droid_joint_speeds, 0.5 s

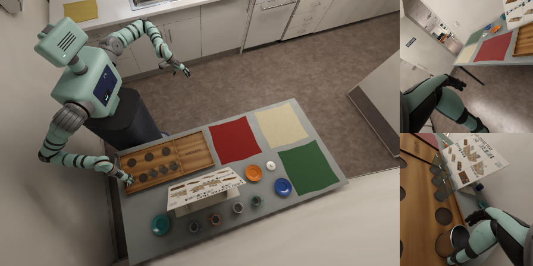R joints -45 31 9 135 30 -67 55, 191 -408 925, 0 0 -100, 90 -44 0, 72, tips 13 -3 105, 18 81 105, 3 82 106. L joints 26 77 -28 133 74 -89 85, 395 287 1103, 0 0 -100, -100 0 0, 81, tips 13 10 103, 18 -89 104, 3 -89 105. Torso joints 396. Base. Camera 681 -514 2066, -8 39 -92, 98 17 -2

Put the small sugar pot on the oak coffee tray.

[0.36, 0.32, 0.11, 0.24, 0.60, -0.63, 0.22, 0.11, 0.000, 0.000, 0.000, 0.000, 0.000, 0.000, 0.000, 0.000, 0.000, 0.00, 0.00, 0.00, 0.00, 0.00, 0.00, 0.00, 0.00, 0.000, 0.000, 0.000, 0.000, 0.000, 0.000, 0.000, 0.000, 0.000, 0.000, 0.000, 0.000, 0.000]
